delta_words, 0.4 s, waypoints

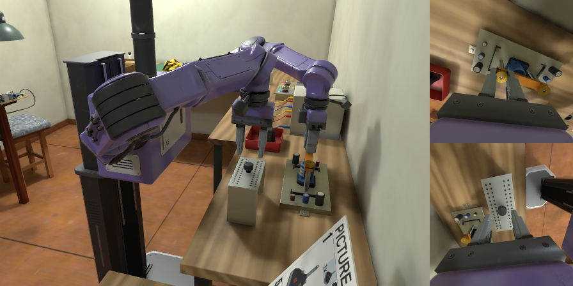R 93 342 729, -1 100 0, -97 0 25, 42. L 290 402 885, 0 100 0, -8 0 -100, 24. Base. Camera 1329, 1 41 91, 100 -1 0

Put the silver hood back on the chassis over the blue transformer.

R up 1 tipaway 0 L right 0 cw 60 close 24 B500500500
